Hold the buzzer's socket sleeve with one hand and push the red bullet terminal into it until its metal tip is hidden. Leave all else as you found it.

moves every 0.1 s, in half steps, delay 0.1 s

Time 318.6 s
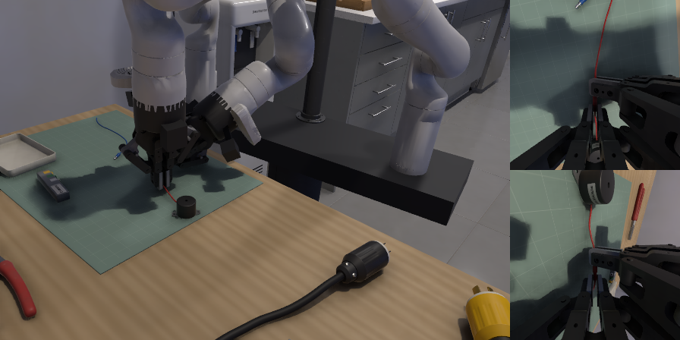C529 R465596421428554456463417458005e507500513 L469596412496599514580495559004e534504447

hold
hold
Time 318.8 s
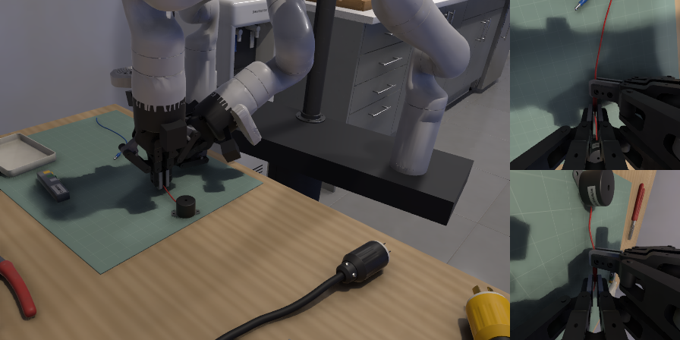C529 R465596421428554456463417458005e507500513 L469596412496599515580495559004e534504447

hold
hold
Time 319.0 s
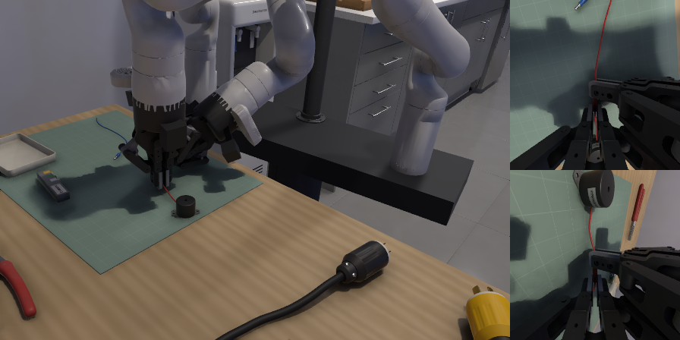C529 R465596421428554456463417458004e507500513 L468596412496599515580495559004e534504447

R524498489 L481494525
R521498491498494497500 L483496521
